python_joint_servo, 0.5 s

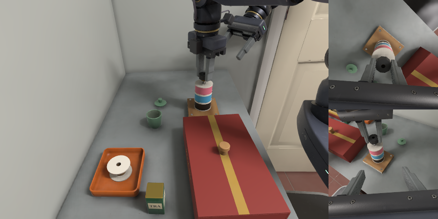R joints 10 -8 -16 124 38 43 84, 399 -265 168, 57 48 -67, 64 -77 0, 78. L joints -40 61 8 50 -21 85 87, 485 -159 138, -1 0 -100, -60 80 0, 30. Torso joints 419. Base. Camera 528 408 415, 13 -80 -58, -99 -11 -6
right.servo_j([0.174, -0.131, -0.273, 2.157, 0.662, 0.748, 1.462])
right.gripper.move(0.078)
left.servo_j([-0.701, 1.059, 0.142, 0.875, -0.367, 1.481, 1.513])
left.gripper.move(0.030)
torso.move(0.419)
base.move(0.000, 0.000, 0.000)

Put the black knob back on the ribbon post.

left.servo_j([-0.688, 1.061, 0.167, 0.893, -0.392, 1.465, 1.527])
left.gripper.move(0.000)
